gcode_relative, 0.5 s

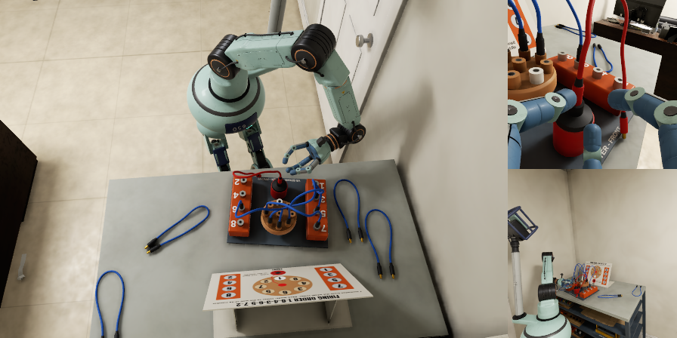R 406 21 124, 6 -98 -17, -94 0 -35, 34, tips 0 -25 147, 21 13 147, -21 12 146. Base. Camera 906 -359 1213, -44 21 -87, 44 90 0

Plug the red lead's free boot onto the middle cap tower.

G91 G1 X-13.5 Y-9.0 Z6.2 A17.2 B-28.1 C-12.6 S34.0
